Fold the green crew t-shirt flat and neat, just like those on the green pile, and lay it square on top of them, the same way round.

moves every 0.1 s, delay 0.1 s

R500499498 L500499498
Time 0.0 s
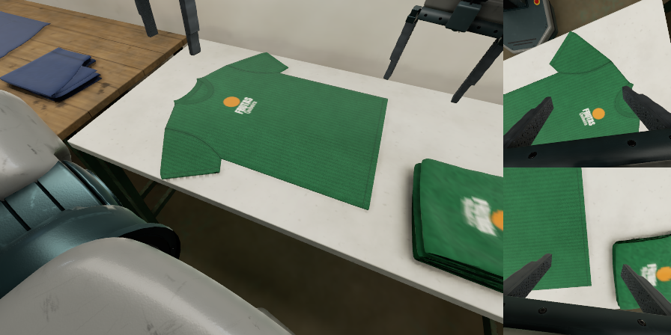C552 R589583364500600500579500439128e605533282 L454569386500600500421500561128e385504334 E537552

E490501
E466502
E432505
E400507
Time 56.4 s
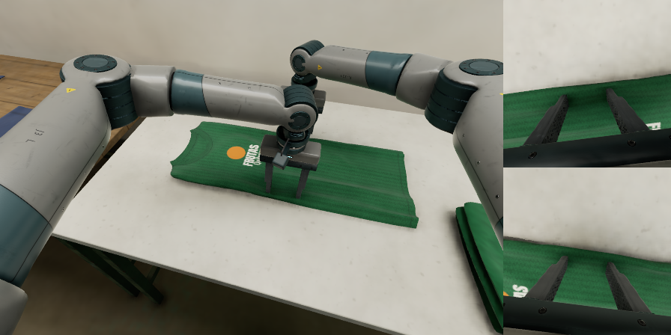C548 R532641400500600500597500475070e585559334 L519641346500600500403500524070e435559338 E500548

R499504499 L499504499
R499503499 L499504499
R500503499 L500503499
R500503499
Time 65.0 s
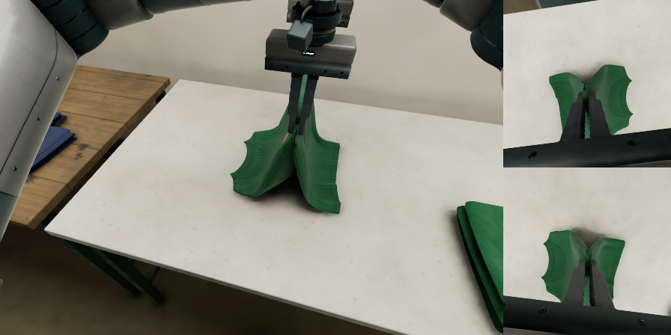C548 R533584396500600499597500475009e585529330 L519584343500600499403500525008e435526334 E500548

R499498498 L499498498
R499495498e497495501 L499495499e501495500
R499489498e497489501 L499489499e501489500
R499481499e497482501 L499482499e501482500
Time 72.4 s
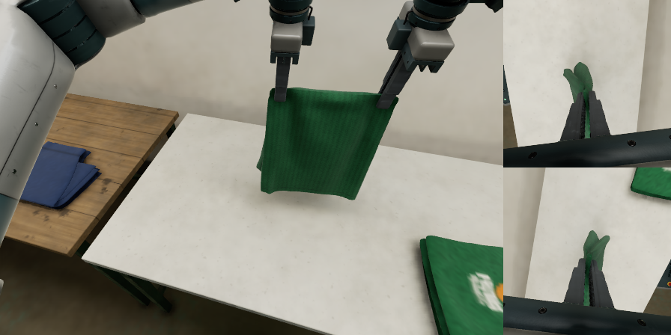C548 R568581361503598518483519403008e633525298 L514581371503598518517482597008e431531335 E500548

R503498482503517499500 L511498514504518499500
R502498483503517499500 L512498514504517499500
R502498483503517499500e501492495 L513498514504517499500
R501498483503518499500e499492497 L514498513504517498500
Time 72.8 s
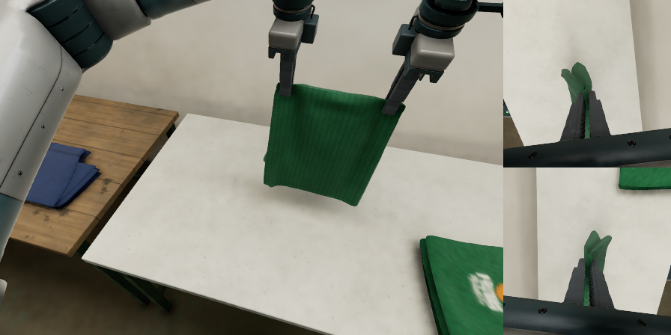C548 R569581356508598521465522409008e635523296 L518581376508598521536478591008e434532336 E500548

R501498483503518498500 L515498513504517498500
R500498484503518498500 L516498513504517498500
R499498484503517498500 L516498513503517498500e512504501
R499498485503517498500 L517498513503518498500e510503500
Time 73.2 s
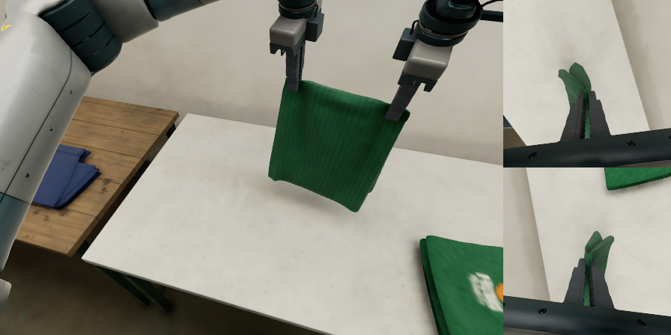C548 R570581351514597522448526419008e634521295 L524581380514597522552474581008e436534336 E500548

R498498486503517498500 L518498512504518497500
R498498486503517497500 L519498511504518497500
R497498487503517497500 L520498511504517497500
R497498487503517497500 L520497511503517497500
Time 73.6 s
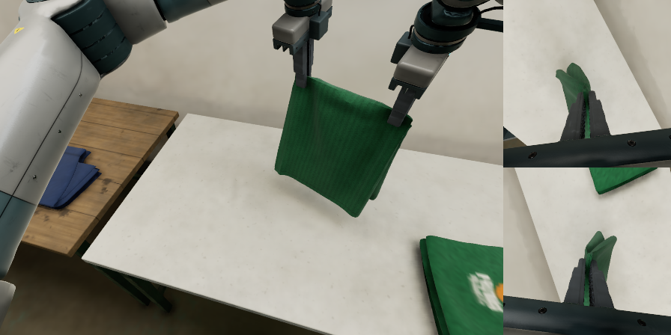C548 R570581347521595522434530431008e632518296 L530581385521595522567470568008e440535336 E500548

R497498488503517497500 L521497511503517496500
R496498489503517496500 L521498509503517496500
R496498490502516496500 L521499508503516496500
R496498491502515496500 L519499507503515496500
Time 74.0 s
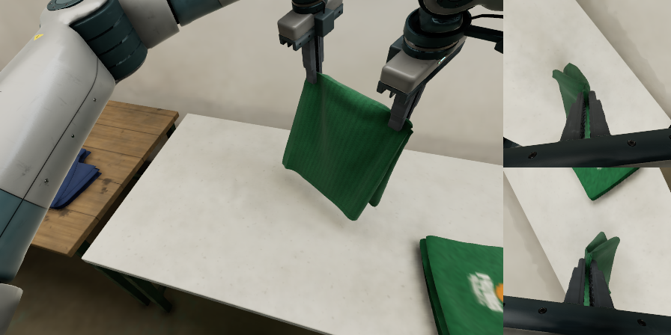C548 R569581343529594520424535446008e628516299 L537580388528594520577466554008e445537336 E500548

R495498492502514497500 L518498506503513496500
R496498493502513497500e487492508 L516498505503512497500
R496498494502511498500e488493507 L514498504502511497500
R497498495501509498500e489491505 L513498503502509498500
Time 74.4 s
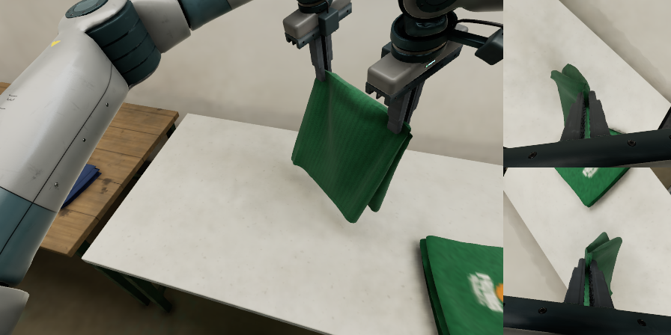C548 R568580341534592518418539459008e624513301 L543580390534592517583462541008e449539336 E500548

R497499495501508498500e489489503 L510498502501508498500
R497499496501506498500e489488502 L509499501501506498500
R497499497501505499500e491488500 L506499500501505498500
L503499500
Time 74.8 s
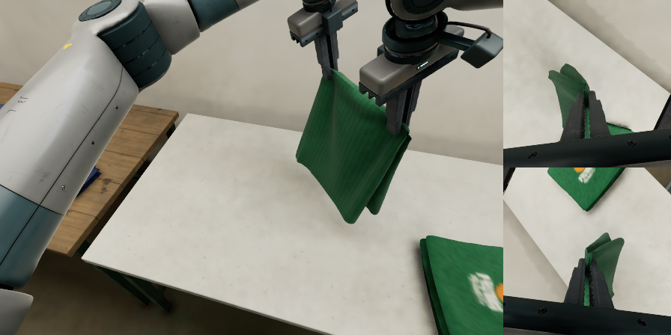C548 R567580340537591516415541465008e621509301 L547580391537592515585460535008e452540336 E500548

hold
hold
hold
hold
B500498497
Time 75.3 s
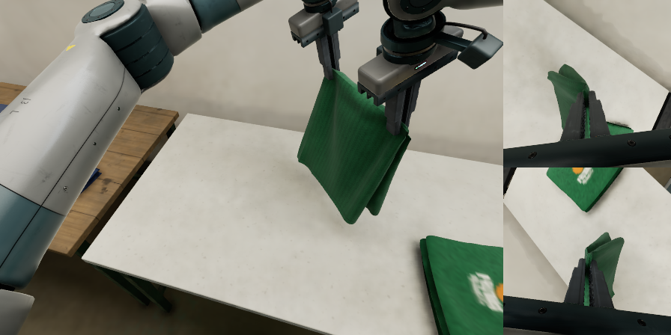C548 R567580340538591515415541466008e621508301 L547580392538591515585459533008e453540336 E500548

B501492488
L500498498500501500500 B501483476
B501474463
B501465451
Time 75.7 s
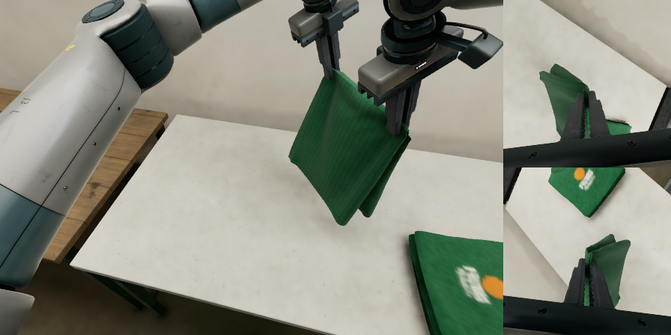C548 R568580340538591515415541466008e623508301 L548580392539591515585459533008e455540336 E500548

B501458441
B501453433
B500450427
B500447424
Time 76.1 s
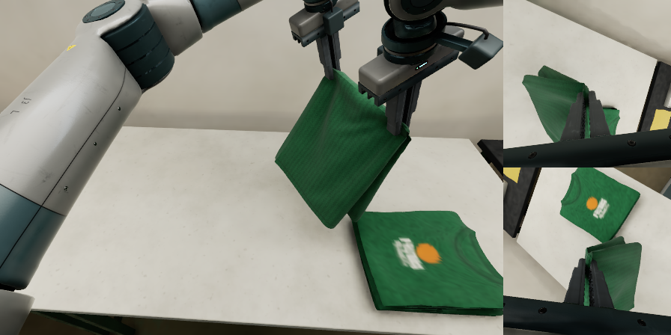C548 R568580340538591515415541466008e621507300 L548580391538591515585459533008e453540335 E500548

B500447423
B500448424
B500450428
B501454434
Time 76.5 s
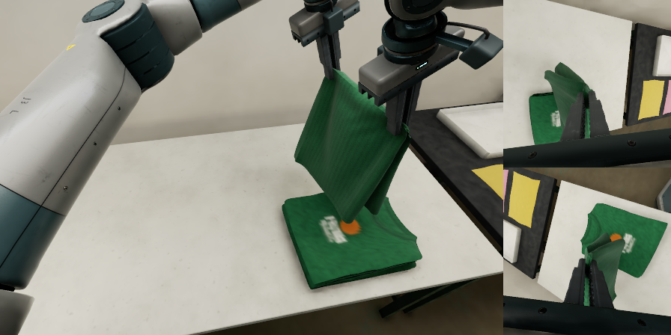C548 R567580340537592515415540466008e620507300 L547580391538591515585460533008e452540335 E500548

R496498498500501499500 B501461443
B501468453
B501476465
B501485477
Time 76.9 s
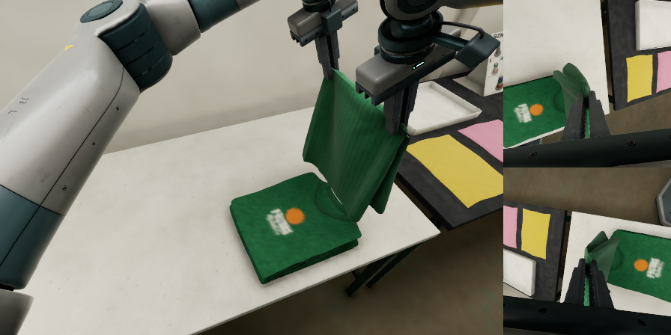C548 R566580340538591515415541467008e618507302 L546580392537592515585460533008e450540336 E500548

hold
hold
hold
hold
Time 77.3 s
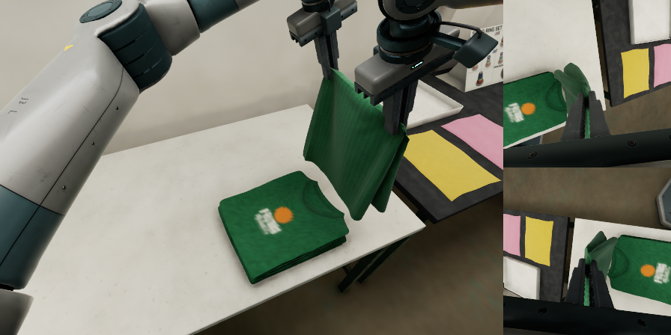C548 R567580340538591515415541467008e620507302 L547580392538591515585459533008e452540336 E500548

hold
hold
hold
hold
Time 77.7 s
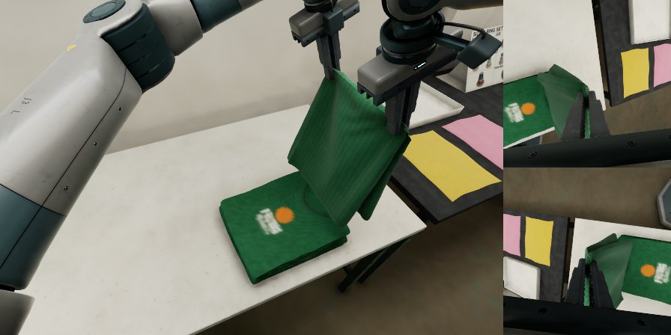C548 R567580340538591515415541467008e620508301 L548580392538591515585459533008e453540336 E500548

hold
hold
hold
hold
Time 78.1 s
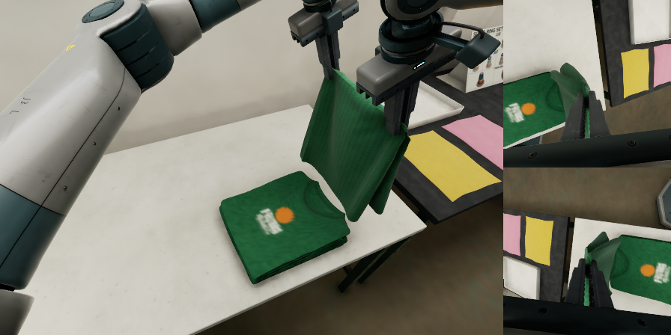C548 R567580340538591515415541467008e621507301 L547580392538591515585459533008e453540336 E500548

hold
hold
hold
hold
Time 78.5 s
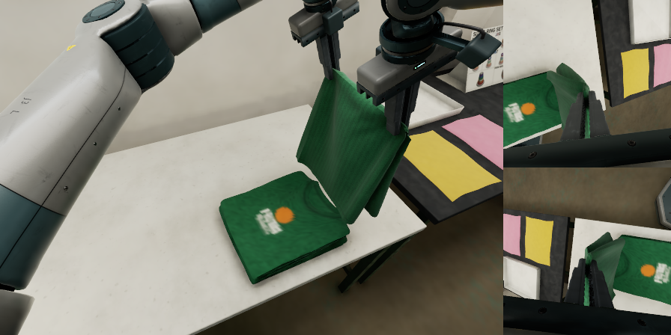C548 R567580340538591515415541467008e620507301 L547580392538591515585459533008e453540336 E500548

hold
hold
hold
hold
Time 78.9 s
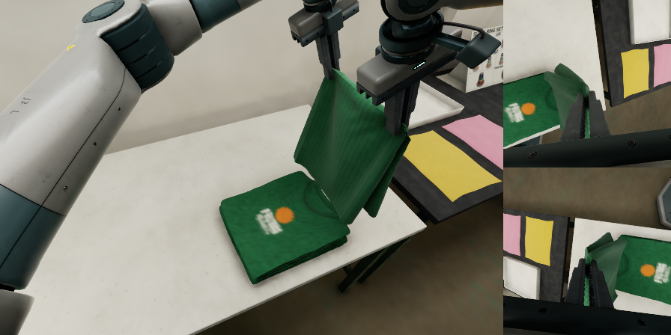C548 R567580340538591515415541467008e620507301 L547580392538591515585459533008e453540336 E500548

hold
hold
hold
hold
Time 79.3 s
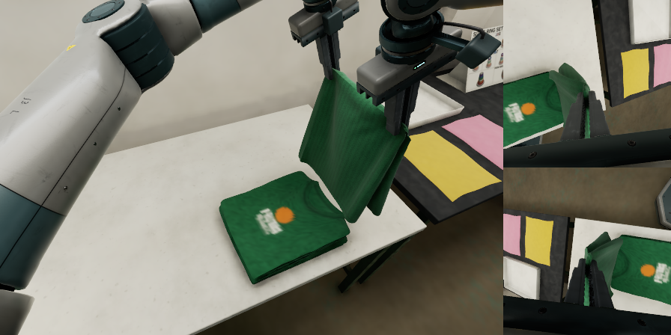C548 R567580340538591515415541467008e620507301 L547580392538591515585459533008e453540336 E500548

hold
hold
hold
hold
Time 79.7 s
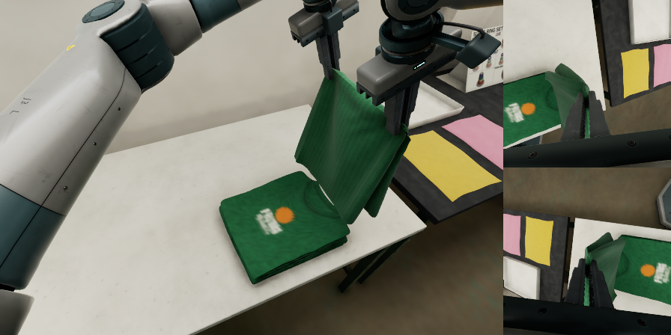C548 R567580340538591515415541467008e620507301 L547580392538591515585459533008e453540336 E500548

hold
hold
hold
hold
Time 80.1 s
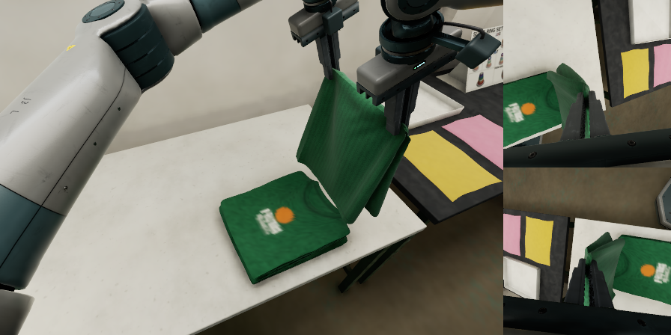C548 R567580340538591515415541467008e620507301 L547580392538591515585459533008e453540336 E500548

hold
hold
hold
hold
hold
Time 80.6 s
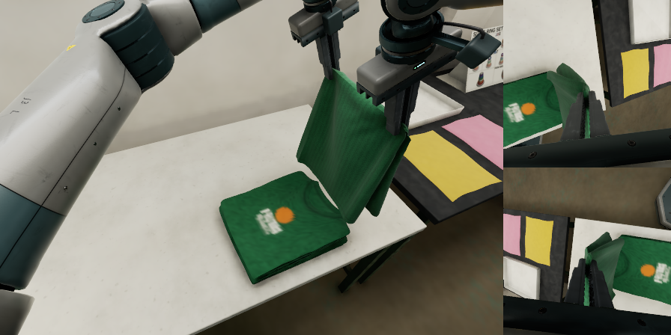C548 R567580340538591515415541467008e620507301 L547580392538591515585459533008e453540336 E500548

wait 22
R501499499 L500500499
R504499500 L503500500500500499500
R508500502501500499500 L506501501
R510500503501499498500 L509501502501499498500
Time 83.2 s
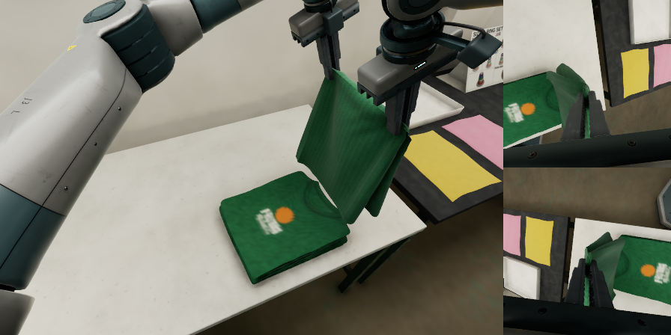C548 R568580341538591515415541467008e622508301 L548580392538591515585459533008e454540336 E500548

R513502504501499497500 L511502502501499498500
R515503504501499497500 L513503503501499497500
R517505505501499497500 L514504503501499497500
R518506505502498497500 L515506504502498496500
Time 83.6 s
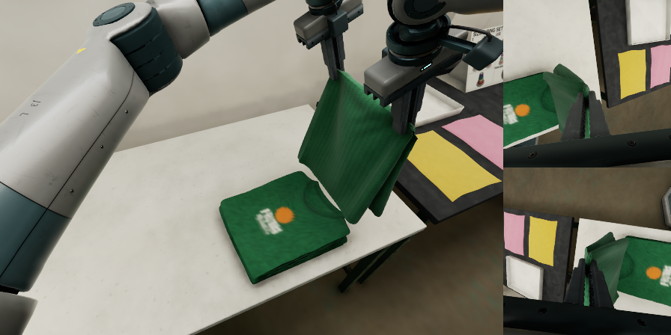C548 R573582342540590516416543466008e624510300 L552582393540590516584457534008e457542335 E500548

R518508505502498497500 L516508504502498496500
R518509505502499496500 L515509504502498496500
R516510504502499496500 L513510503502499497500
R513511504 L511511503502499497500
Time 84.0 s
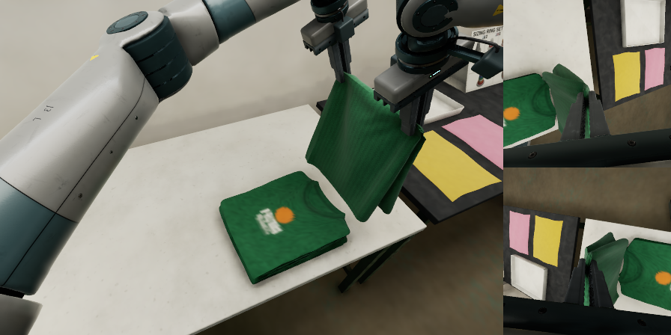C548 R579584344543588518419547466008e627513298 L557585395543588518581453535008e460545335 E500548

R510512503502499497500 L509512502502500497500
R508513502502500497500 L508514502502500496500
R507517502502500496500e499506505 L507517501502500496500
R505520502501500496500e497508508 L505520501502500496500
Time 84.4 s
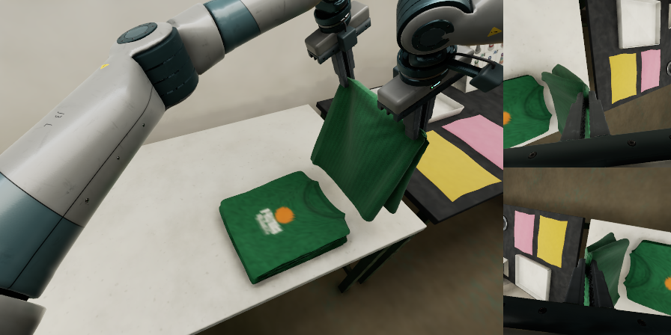C548 R583589346546587520421550466008e628516299 L561589396546586520579450534008e461549335 E500548

R504523501501500496500 L504522501502500496500
R503522501501500497500 L503523501
R502519500502500498500 L502519500501500497500
R501514499 L500515499
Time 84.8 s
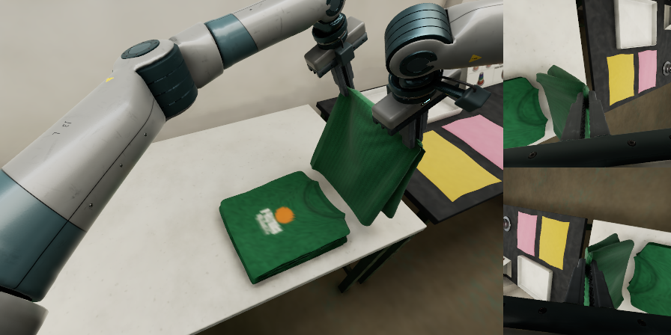C548 R585597347549584521423554466008e627519301 L563597397549584521577446534008e460555336 E500548

R497509497501500499500 L496509497
R493505495 L492505495
R486503494 L486502493e486503503
R482501492 L482501491e481500504
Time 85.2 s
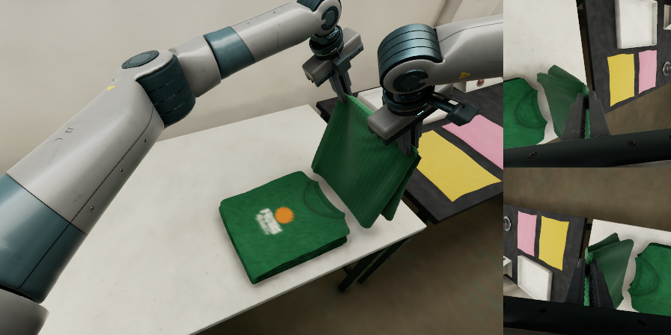C548 R584600346550584522423555467008e626520303 L562600397550584522577445533008e456557336 E500548

R478501490 L478500490e476501504
R476500488 L476500488
R474500488 L474500487
R474500487 L474501487
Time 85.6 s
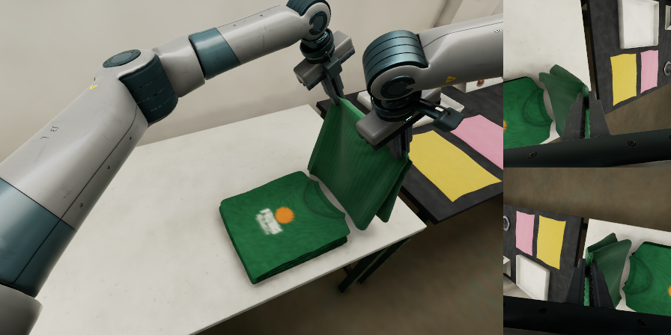C548 R578601343550584522423555467008e621519308 L556601394550584522577445533008e447558338 E500548

R475501488 L475501488
R476501488e479496514 L476501488
R478501489e479496513 L477501489
R478501489 L478501489
